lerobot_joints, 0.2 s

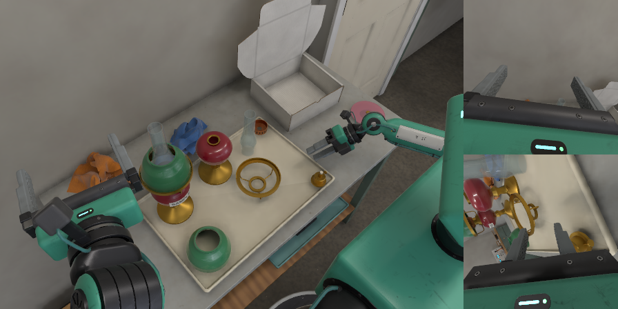R joints -11 53 -10 114 -91 47 35, 471 -278 103, 40 71 -58, -27 -51 -81, 45. L joints 43 66 20 138 -111 80 35, 452 376 690, 98 -19 -7, -19 -98 2, 110. Torso joints 802. Base. Camera 102 391 1101, 44 -37 -82, -64 -77 1
{"right_j1.pos": -10.8, "right_j2.pos": 52.6, "right_j3.pos": -9.8, "right_j4.pos": 113.7, "right_j5.pos": -91.2, "right_j6.pos": 46.5, "right_j7.pos": 35.2, "right_grip.pos": 41, "left_j1.pos": 42.7, "left_j2.pos": 66.3, "left_j3.pos": 19.7, "left_j4.pos": 137.8, "left_j5.pos": -111.5, "left_j6.pos": 79.7, "left_j7.pos": 35.1, "left_grip.pos": 100, "t1.pos": 802.3, "forward.pos": 0.0, "left.pos": 0.0, "turn_left.pos": 0.0}

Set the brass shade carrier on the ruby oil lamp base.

{"right_j1.pos": -18.9, "right_j2.pos": 53.3, "right_j3.pos": -5.6, "right_j4.pos": 125.3, "right_j5.pos": -105.7, "right_j6.pos": 41.4, "right_j7.pos": 54.0, "right_grip.pos": 41, "left_j1.pos": 42.5, "left_j2.pos": 66.2, "left_j3.pos": 19.9, "left_j4.pos": 137.9, "left_j5.pos": -111.5, "left_j6.pos": 79.8, "left_j7.pos": 35.0, "left_grip.pos": 100, "t1.pos": 802.7, "forward.pos": 0.1, "left.pos": 0.2, "turn_left.pos": 0.0}
